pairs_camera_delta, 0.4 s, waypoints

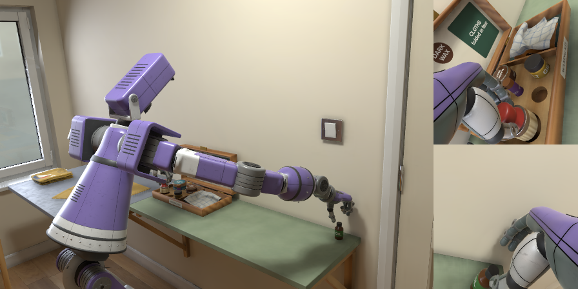R 470 270 1400, 23 89 40, 87 -37 33, 48, tips 15 15 125, 24 78 125, 7 78 126, -10 41 66. L -277 199 1929, 17 91 38, -98 14 12, 23, tips 15 -27 124, 24 -64 125, 6 -65 125, -10 -43 56. Base. Camera 730, -6 -97 -24

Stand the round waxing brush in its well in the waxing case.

R: position x=+0 y=+0 z=+0 grip=+1 thumb thumb_x=+0 thumb_y=+0 thumb_z=+0 index index_x=+0 index_y=+0 index_z=+0 middle middle_x=+0 middle_y=+1 middle_z=+0 ring ring_x=+0 ring_y=+0 ring_z=+0 | L: position x=+1 y=+11 z=+3 rotation rx=+0.1 ry=+0.1 rz=+0.0 grip=-15 thumb thumb_x=+1 thumb_y=-14 thumb_z=-4 index index_x=-1 index_y=+7 index_z=-2 middle middle_x=+0 middle_y=+7 middle_z=-2 ring ring_x=+0 ring_y=+0 ring_z=+0 | base forward=+0 left=+0 turn_left=+0.0
